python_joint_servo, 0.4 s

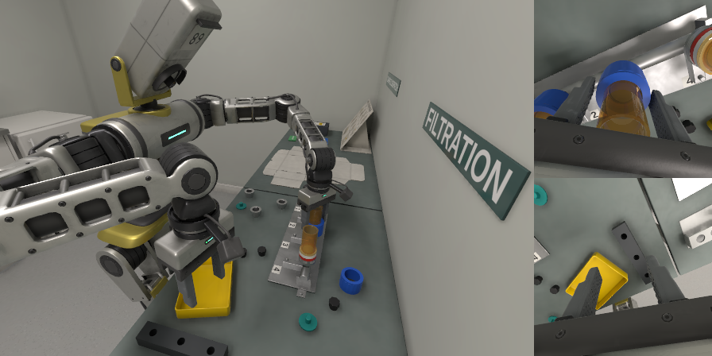R joints 113 72 -102 123 -79 94 65, 351 -290 243, 0 0 -100, -25 -97 0, 55. L joints 95 25 -108 87 -84 74 25, 483 99 121, 0 0 -100, -58 -81 0, 66. Torso joints 413. Base. Camera 534 -532 594, -27 84 -46, 95 31 1
right.servo_j([1.964, 1.257, -1.773, 2.148, -1.379, 1.649, 1.143])
right.gripper.move(0.055)
left.servo_j([1.656, 0.437, -1.883, 1.512, -1.474, 1.300, 0.428])
left.gripper.move(0.066)
torso.move(0.413)
base.move(0.000, 0.000, 0.000)

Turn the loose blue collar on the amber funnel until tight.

right.servo_j([1.959, 1.259, -1.777, 2.150, -1.386, 1.642, 1.143])
left.servo_j([1.672, 0.429, -1.914, 1.513, -1.459, 1.276, 1.351])
torso.move(0.416)
